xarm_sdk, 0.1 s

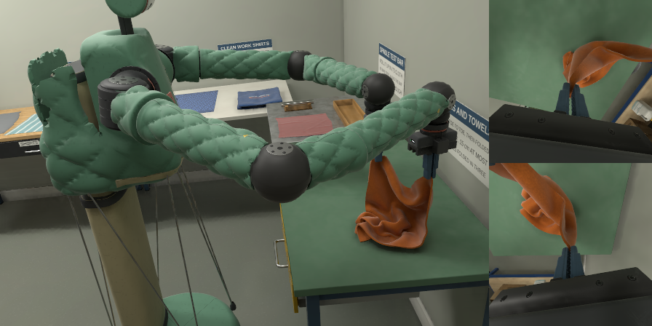R 883 -333 1051, 0 0 -100, 98 21 0, 3. L 782 -196 1051, 1 -1 -100, 8 -100 1, 6. Base. Camera 445 -1346 1617, -5 90 -43, 99 0 -11
right.set_servo_cartesian([882.8, -332.6, 1051.1, -180.0, 0.0, 102.2])
right.set_gripper_position(27)
left.set_servo_cartesian([781.8, -196.2, 1050.7, 179.7, -0.4, 4.9])
left.set_gripper_position(49)
base.move(0.0, 0.0, 0.0)

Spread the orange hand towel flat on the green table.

right.set_servo_cartesian([874.7, -345.5, 1093.2, -180.0, -0.1, 113.0])
right.set_gripper_position(44)
left.set_servo_cartesian([753.1, -218.9, 1093.9, 179.8, 0.1, 4.0])
left.set_gripper_position(58)
